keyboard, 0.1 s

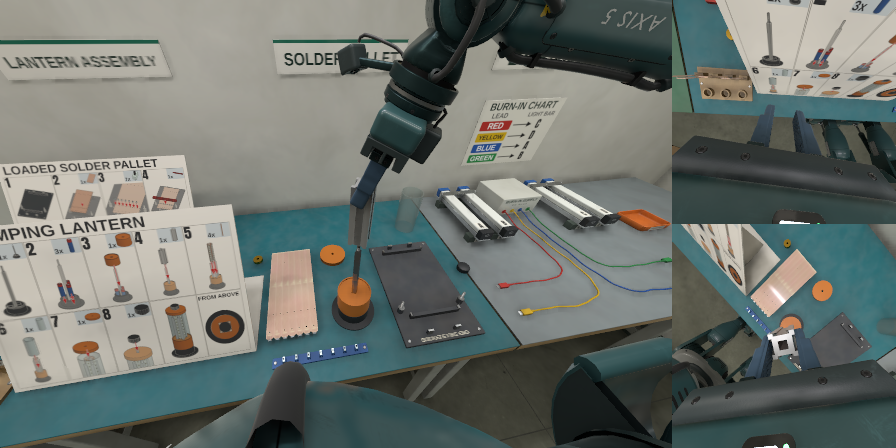R 40 172 276, -33 94 10, 35 2 94, 31. L -507 280 131, 0 99 17, 100 0 1, 27. Base. Camera 1277, 0 64 77, 100 0 0

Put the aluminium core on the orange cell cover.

R> f4 x6
